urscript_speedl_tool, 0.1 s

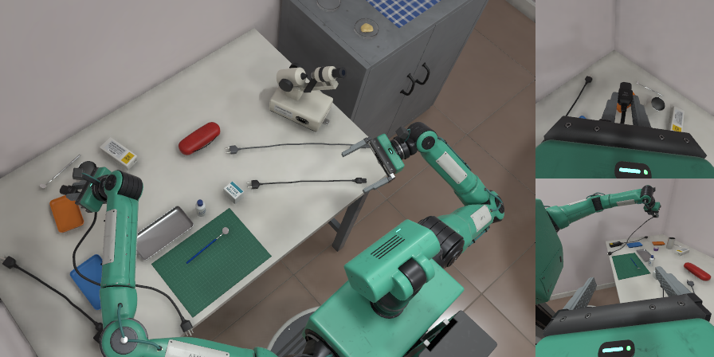R 324 1386 768, -87 22 -43, -46 -14 87, 110. L -442 1379 680, -75 62 23, 31 2 95, 25. Base. Camera 1651, 5 88 47, 100 -5 0

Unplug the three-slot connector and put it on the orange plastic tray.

speedl(in_tool([0.000, 0.000, 0.000, 0.00, 0.00, 0.00]), a=5) # right
rq_move(0) # right
speedl(in_tool([-0.096, 0.035, 0.211, 0.07, -0.06, -0.07]), a=5) # left
rq_move(254) # left
set_base([0.000, 0.000, 0.00])
